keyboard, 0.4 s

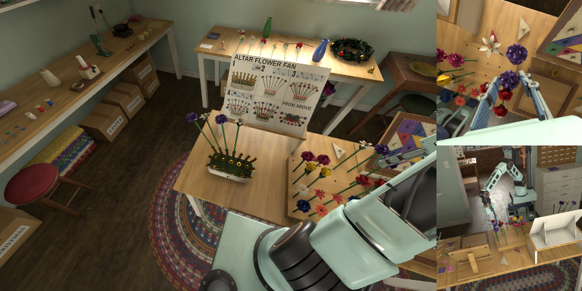R 643 521 288, -9 98 15, 96 5 26, 51. Base. Camera 788, 0 82 57, 100 0 0

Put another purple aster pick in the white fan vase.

> d2 r69 w2 q1 x10
